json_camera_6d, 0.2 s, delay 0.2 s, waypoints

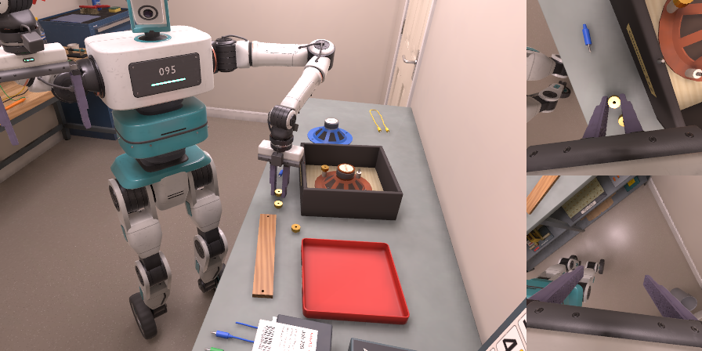R -447 -97 776, -2 83 55, -82 31 -48, 128. L 50 52 1178, -2 83 56, 94 20 -27, 24. Base. Camera 717, 2 -83 -55
{"right": {"position": [-0.447, -0.097, 0.776], "rotation": [0.573, 0.462, -0.677, -0.820, 0.306, -0.484], "gripper": 0.128}, "left": {"position": [0.050, 0.052, 1.178], "rotation": [0.335, -0.519, 0.786, 0.942, 0.199, -0.270], "gripper": 0.024}, "base": [0.000, 0.000, 0.000]}

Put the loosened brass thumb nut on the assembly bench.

{"right": {"position": [-0.447, -0.097, 0.777], "rotation": [0.573, 0.462, -0.677, -0.820, 0.306, -0.484], "gripper": 0.128}, "left": {"position": [0.050, 0.057, 1.181], "rotation": [0.338, -0.519, 0.785, 0.941, 0.203, -0.272], "gripper": 0.034}, "base": [0.000, 0.000, 0.000]}
